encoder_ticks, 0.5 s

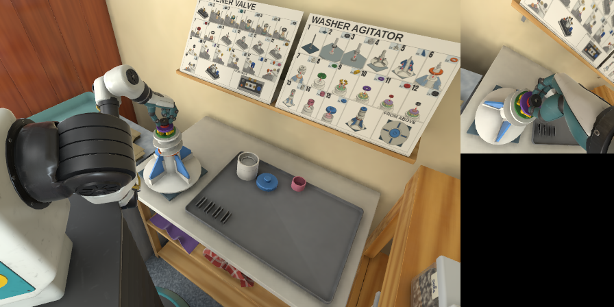R joints 26 -8 104 -43 -107 45, 470 -278 278, 0 0 -100, 43 -90 0, 25, tips 16 29 125, 23 69 125, 5 68 125, -10 43 56, -22 42 51. Torso joints 426. Base. Camera -299 -286 820, 70 -22 -68, -27 -96 3
2347,1954,3230,1558,832,2562,25,16,29,125,23,69,125,5,68,125,-10,43,56,-22,42,51,426,0,0,2048

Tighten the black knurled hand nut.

2258,2162,3426,2092,879,2182,38,15,21,124,23,71,125,6,72,125,-10,41,63,-21,39,57,426,0,0,2048
